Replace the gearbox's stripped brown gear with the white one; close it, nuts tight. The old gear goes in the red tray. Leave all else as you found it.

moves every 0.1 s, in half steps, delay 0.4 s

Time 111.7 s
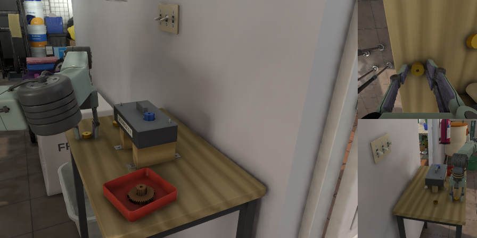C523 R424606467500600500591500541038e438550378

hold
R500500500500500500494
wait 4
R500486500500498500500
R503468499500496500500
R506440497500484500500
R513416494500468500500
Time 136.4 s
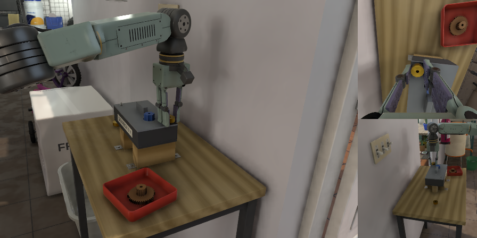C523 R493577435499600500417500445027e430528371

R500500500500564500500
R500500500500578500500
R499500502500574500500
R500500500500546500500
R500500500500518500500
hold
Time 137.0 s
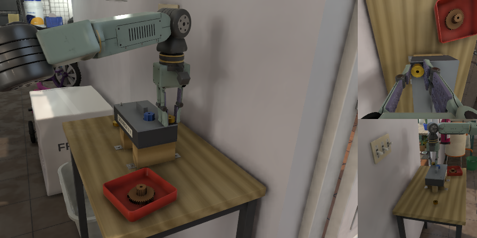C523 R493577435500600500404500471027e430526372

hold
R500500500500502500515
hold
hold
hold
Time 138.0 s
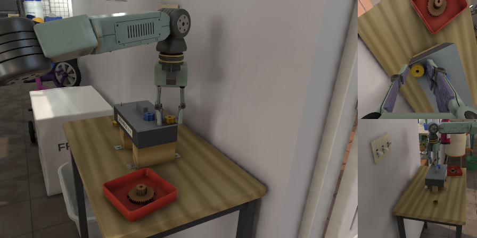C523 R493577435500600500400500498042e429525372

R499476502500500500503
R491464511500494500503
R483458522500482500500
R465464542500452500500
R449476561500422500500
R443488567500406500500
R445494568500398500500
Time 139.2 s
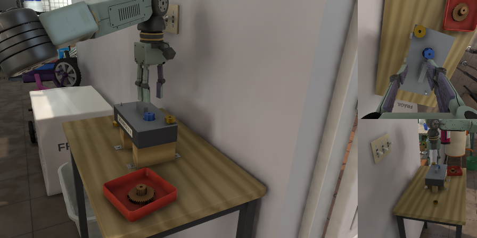C523 R477566455500600500443500418045e430523380

R445510568499394502500
R446516566499396502500
R445524563502396501500
R449536561502396501500
R455546555500396500500
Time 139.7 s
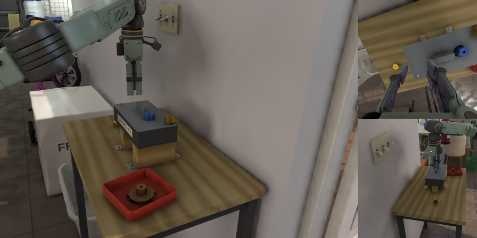C523 R461567473500600500537500407045e434528390

R459560548500394500500
R469568538500398500500
R477578528502406501500
R484584521502420501500
R492572509500450500500
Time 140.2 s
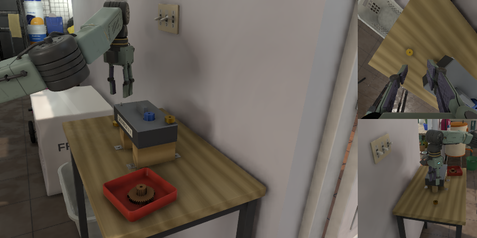C523 R448578489500600500598500480045e437537402

R496550502500480500500
R498532499
R500522500
R502512501500500500500
hold
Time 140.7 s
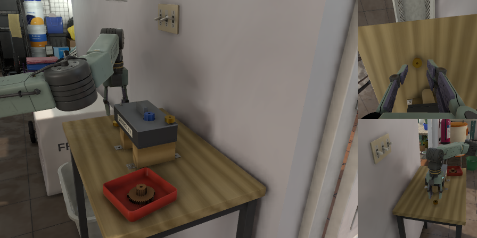C523 R444597494500600500592500539045e440549405

hold
hold
R499512497
R499524497
R500528500
R500524500
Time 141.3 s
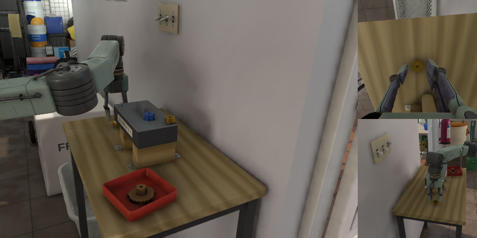C523 R444600494500600500592500539045e440550404

R500514500
hold
hold
R500500500500500500477
hold
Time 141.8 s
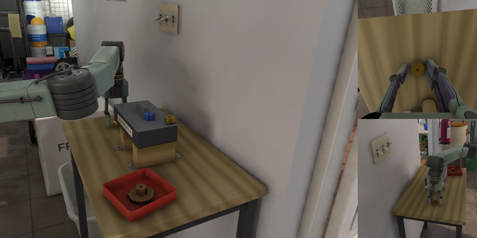C523 R444606494500600500592500539045e440553404

hold
hold
hold
hold
hold
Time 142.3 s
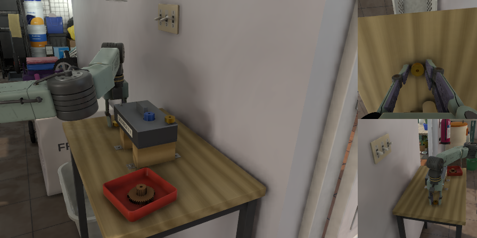C523 R444606494500600500592500539030e440553404

R500500500500500500494
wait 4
R500486500500496500500
R500468500500484500500e499494502
R502446497500452500500
R503430490500420500500
R504424484500404500500e493450489
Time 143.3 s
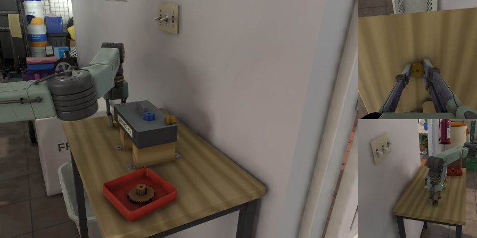C523 R444606493500600500592500539027e440553404

R507426479500396500500e491448483
R511430472500394500500e488444477
R515434462500392500500e490456469
R517440454500392500500e496478468
R520448449498392499500e491470460
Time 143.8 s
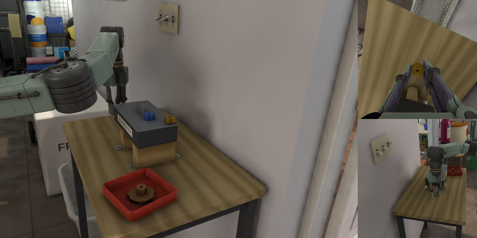C523 R445589491500600500551500586027e439544402

R521456443498392499500e491476456
R521462438500394500500e497498457
R522482441499412502500e500512456
R520500449497430501500e496504459
R512516468498458499500e493492468
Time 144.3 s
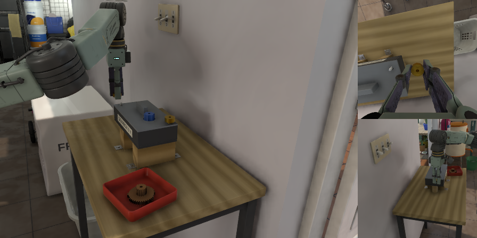C523 R449573479500600500453500588027e436535391

R504522489e495494481
R501518498500496500500
hold
hold
hold
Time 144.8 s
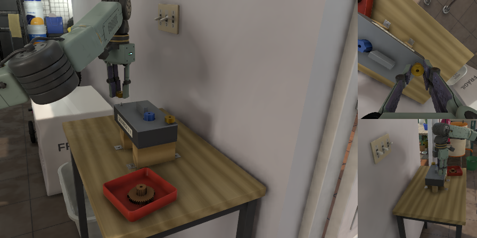C523 R454571466500600500410500543027e435535381

R500502500
R500506500
R500508500
R500508500
R500510500
R500512500
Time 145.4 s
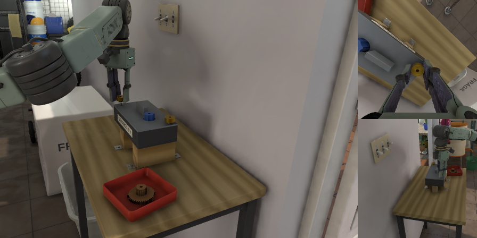C523 R454573466500600500409500542027e435536381

R500500500
hold
hold
hold
hold
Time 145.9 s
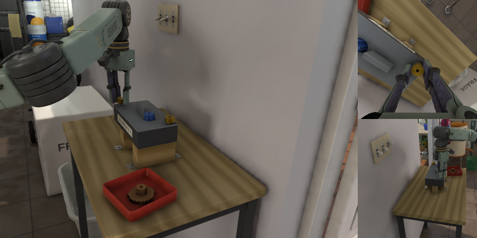C523 R454575467500600500409500542027e436536381

hold
R500500500
R500504500
R499506502
R500508500
R500506500
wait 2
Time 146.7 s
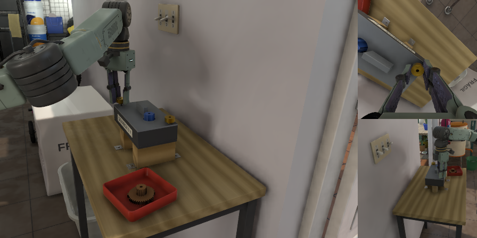C523 R454575467500600500409500542027e436537381

R500502500500550500500
R500502500500600500500
R500502500500618500500
R500502500500618500500
R500502500500616500500
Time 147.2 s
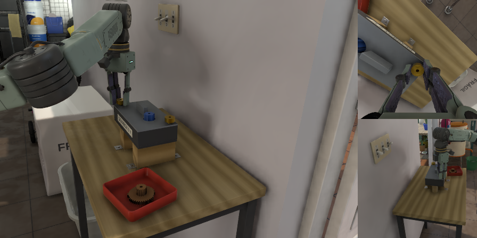C523 R454576467500600500416500555027e436536381

R500502500500616500500e484462496
R500502500500618500500e492482498
R500502500500618500500
R500502500500618500500e501504498
R500502500500618500500e503506499
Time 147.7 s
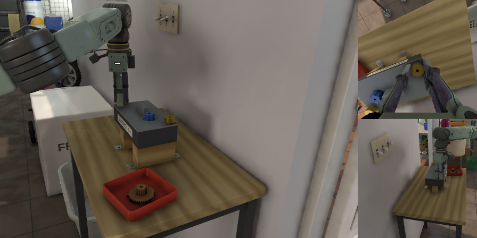C523 R454576467500600500513500599027e432528380

R500502500500618500500e503508499
R500502500500620500500e501502498
R500502500500616500500e499498497
R500502500500616500500e499500497
R500502500500616500500e500502500
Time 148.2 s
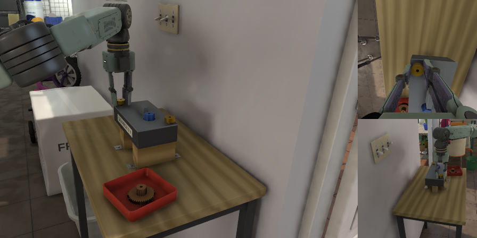C523 R454576467500600500595500531027e432528380

R500502500500618500500e501504498
R500502500500620500500e498496499
R500502500500618500500e500500500
R500502500500616500500e500500500
R500502500500620500500e503506499
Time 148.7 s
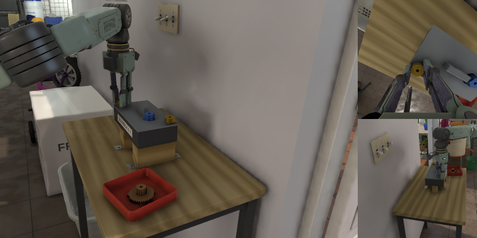C523 R454576467500600500570500429027e432527380

R500502500500618500500
R500502500500620500500e500502500
R500502500500620500500e500502500
R500502500500620500500e498496499
R500502500500618500500e500498500
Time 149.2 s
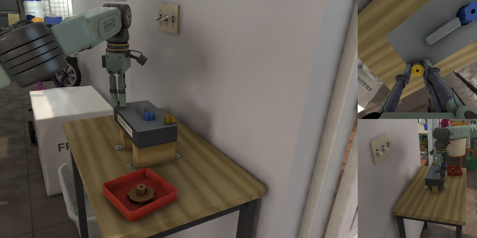C523 R454576467500600500467500406027e432526380

R500502500500602500510
R500502500500520500508
R500500500500430500500
R500500500500388500500e518540501
R500500500500382500500
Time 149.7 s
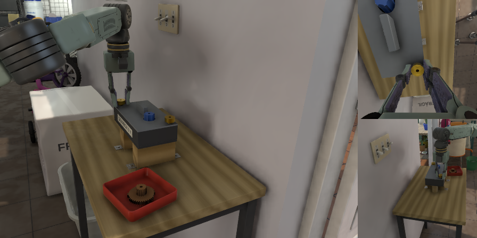C523 R454576467500600500401500485029e431525380

R500500500500382500500
R500500500500384500500
R500500500500380500500
R500500500500380500500e502506501
R500500500500382500500
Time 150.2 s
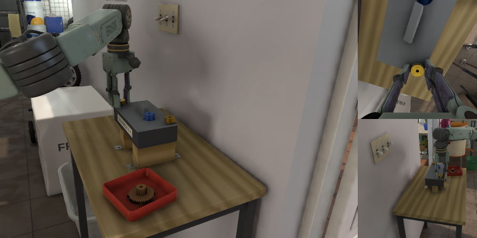C523 R454576467500600500442500419035e434532380

R500500500500384500500e502506501
R500502500500380500500e498494499
R500500500500380500500
R500498500500382500500e498496499
R500500500500380500500e497492498
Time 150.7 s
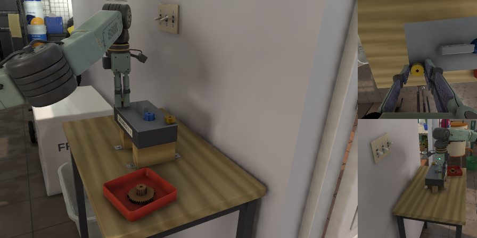C523 R454576467500600500547500412035e436537381

R500500500501382498500
R500500500500382500500e498496499
R500502500500384500500
R500498500500384500500e503510502
R500500500500382500500e500498500
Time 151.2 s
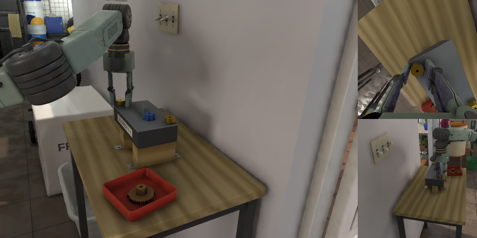C523 R454576467500600500599500517035e436537381

R500500500500382500500
R498500499500380500500e498494499
R500502500500380500500e497494498
R501500498500380500500
R500500500500384500500e498496499
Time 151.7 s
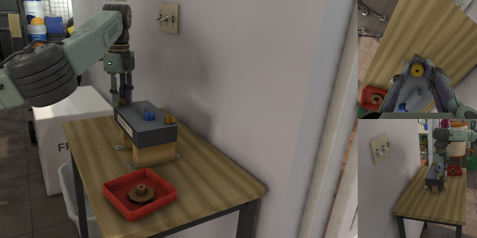C523 R454576467500600500539500592035e436537381

R502500501500382500500
R500498500501396498487
R500502500500482500500
R500500500500572500500
R500500500500610500500e489466496
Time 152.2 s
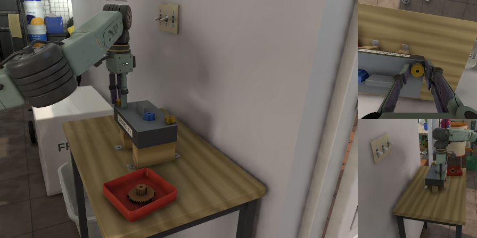C523 R454576467500600500426500567035e436537381

R500500500500618500500
R500500500500618500494
R500500500500622500500
R500500500500620500500
R500500500500616500500e496490500
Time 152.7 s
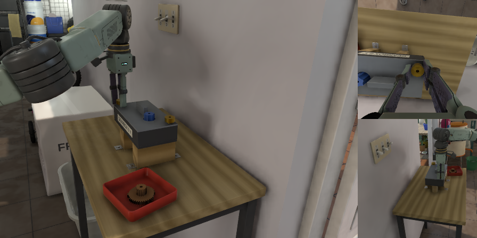C523 R454576467500600500467500594027e434533380

R500500500500618500500e499498502
R500498500500620500500e503506502
R500498500500618500500
R500500500500618500500e500500500
R500500500500618500500
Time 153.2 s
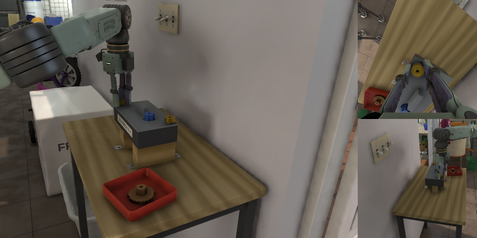C523 R454576467500600500571500570027e432527380

R500500500500618500500e503506502
R500500500500620500500
R500500500500618500500e500500500
R501500498500620500500e500502500
R501498498500616500500e503506499
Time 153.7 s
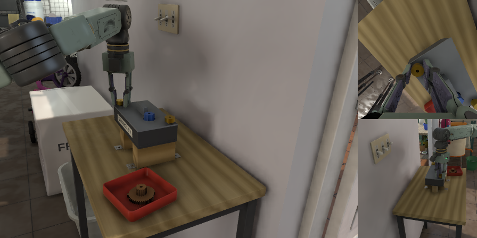C523 R454576467500600500594500466027e432528380

R501498498500618500500e501502498
R500500500500618500500e497494498
R500500500500620500500e498498499
R501500498500618500500e499500497
R501500498500620500500e501504498
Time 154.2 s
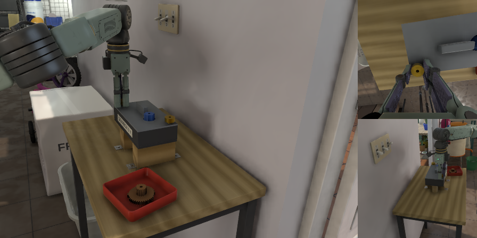C523 R454576467500600500522500403027e432528380

R498500499500618500500
R498500499500616500500e489476499
R498498499500610500500
R498498499500570500500
R498498499500524500500
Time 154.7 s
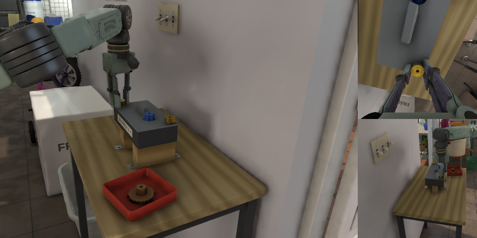C523 R454577467500600500421500438027e432528380

hold
hold
R498498499500448500510
R498498499500398500508
R500500500500380500500
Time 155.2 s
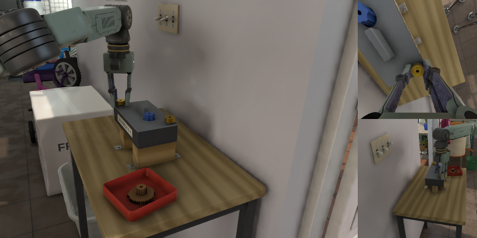C523 R454577467500600500400500498027e430522380

R500502500500380500500
R499500502500382500500
R500500500500384500500e516538504
R500500500500384500500
R502502501500382500500
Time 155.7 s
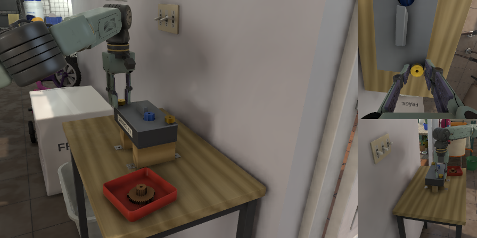C523 R454576467500600500434500425035e433529380

R500500500500382500500e502508501
R500500500500382500500e500502500
R500500500500382500500
R500500500500384500500e499498497
R500500500500382500500e497490498
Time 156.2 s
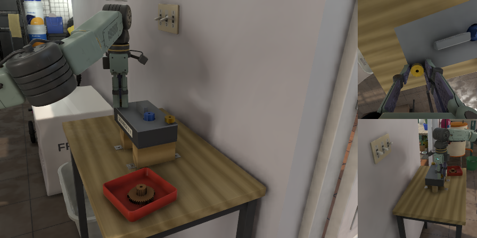C523 R454576467500600500527500404035e436536381

R500498500500382500500e500500500
R500502500500384500500e499500497
R500502500500382500500
R500500500500382500500e498496499
R500500500500382500500e497490498
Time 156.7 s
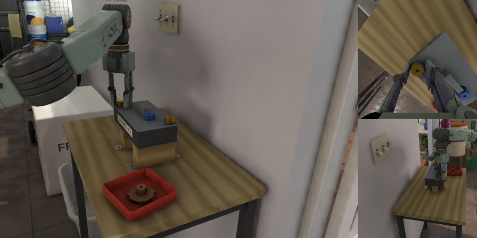C523 R454576467500600500600500494035e436537381

R500498500500382500500
R500500500500382500500e500498500
R500502500500382500500
R500498500500380500500e502506501
R500500500500382500500e497494501
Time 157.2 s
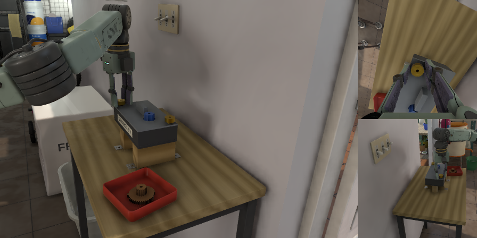C523 R454576467500600500549500587035e436537381

R500500500500382500500
R500500500500382500500
R500500500500400500483
R500500500500480500500
R500500500500570500500
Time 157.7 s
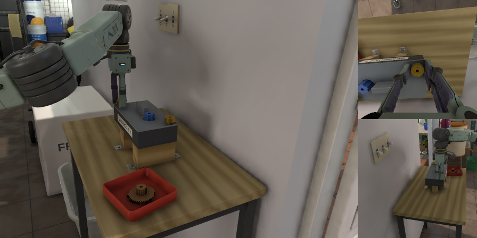C523 R454576467500600500442500581035e436537381

R500500500500610500500e490468494
R500500500500620500500
R500500500500618500500
R500500500500618500500
R500500500500616500500
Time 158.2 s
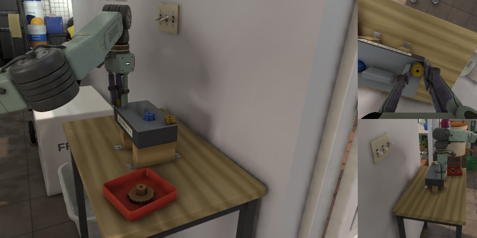C523 R454576467500600500448500585027e436537381

R500500500500618500500
R500500500500618500500e495484501
R500500500500616500500
R500500500500620500500e502502501
R500500500500618500500e502504501
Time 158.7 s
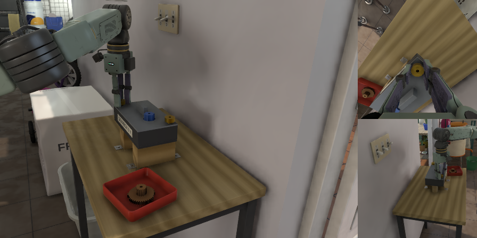C523 R454576467500600500544500590027e433530380

R500500500500618500500e503508502
R500500500500618500500e502502501
R500500500500618500500e498498499
R500500500500618500500e500500500
R500500500500620500500e501502498
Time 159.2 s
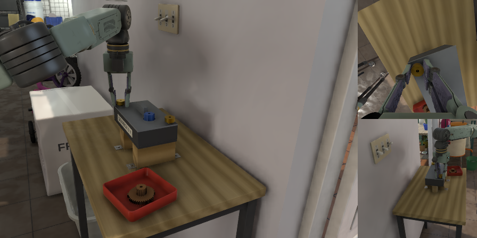C523 R454577467500600500599500488027e432528380

R500500500500618500500e501502498
R500500500500620500500
R501500498500620500500e499500497
R501500498500618500500e501504498
R500500500500618500500e503508499
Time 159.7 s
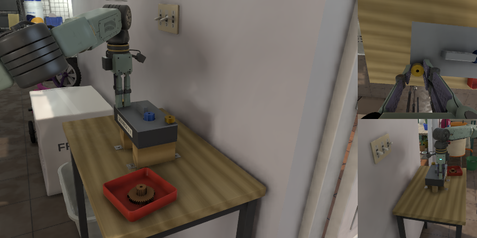C523 R454577467500600500533500406027e432528380

R500500500500618500500
R500500500500616500500e498496496
R500500500500620500500e499500497
R500500500500610500500
R500500500500570500500
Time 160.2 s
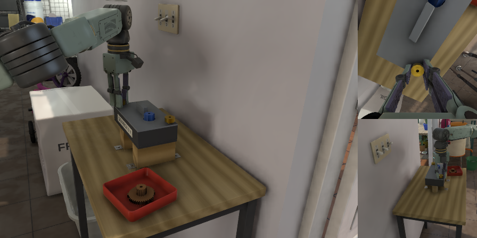C523 R454577467500600500430500429027e432527380

hold
R500500500500504500500
hold
R500500500500492500510
R500500500500450500508e510522499
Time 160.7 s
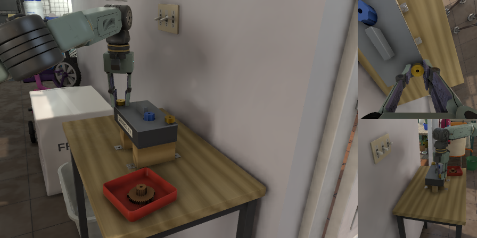C523 R454577467499600500400499497027e431524380

R500500500500406500500
R500502500501386498500
R500500500501380498500
R500500500500380500500
R500500500500382500500
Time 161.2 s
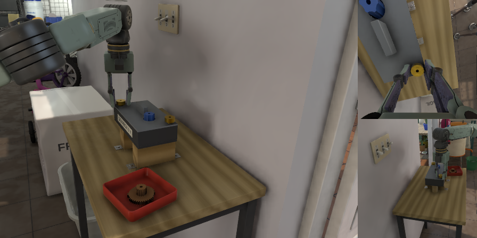C523 R454577467499600500407499462035e432528380

R500500500500384500500
R500500500498382499500e502506504
R500502500500382500500
R500500500500380500500e502506501
R500500500500384500500e497490498
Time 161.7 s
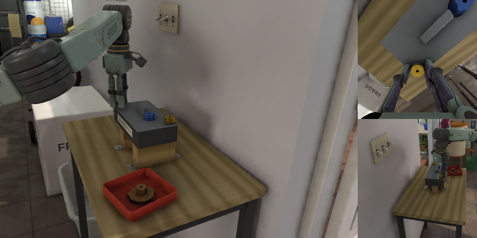C523 R454577467500600500494500400035e435536381

R500500500500384500500
R498500499500382500500e500500500
R500502500500380500500e498496499
R500498500500382500500
R500500500500380500500e500500500
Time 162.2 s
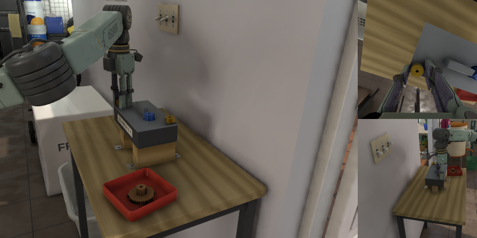C523 R454577467500600500587500450035e436536381

R500502500500382500500
R500498500500380500500e500500500
R500500500500382500500e497490498
R500500500500380500500
R500500500500382500500e500500500
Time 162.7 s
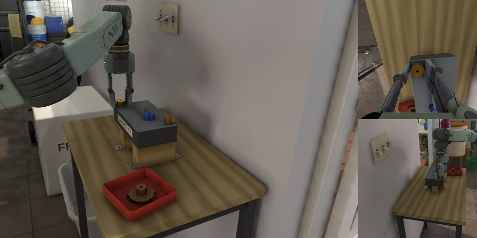C523 R454577467500600500588500548035e436537381

R502500501500392500483e498494499
R500498500500432500500
R500500500500474500500
R500502500
hold
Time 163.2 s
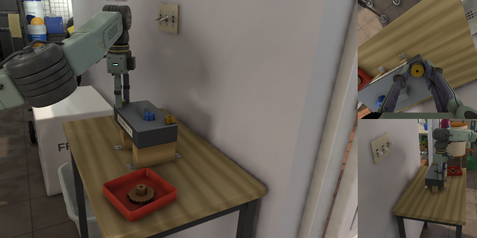C523 R454577467500600500487500599034e435536381

hold
hold
hold
R500502500500546500500
R500502500500590500500
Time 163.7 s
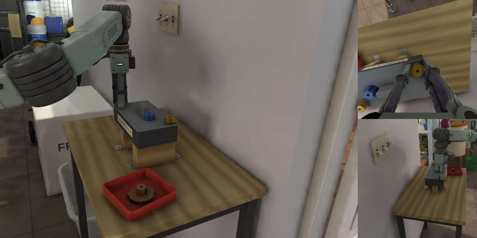C523 R454576467500600500475500597027e436536381

R500502500500606500500
R500502500500604500500
R500502500500606500500e486466497
R500502500500608500500
R500502500500606500500e497492498
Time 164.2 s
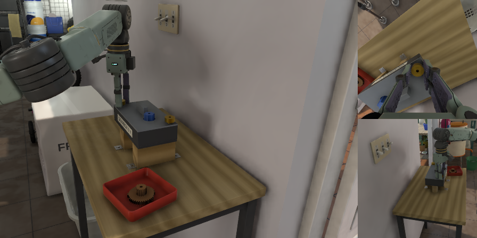C523 R454576467500600500528500596027e434533380

R500502500500604500500
R500502500500606500500e500502500
R500502500500608500500e503508499
R500502500500606500500e500500500
R501502498500606500500e503504499
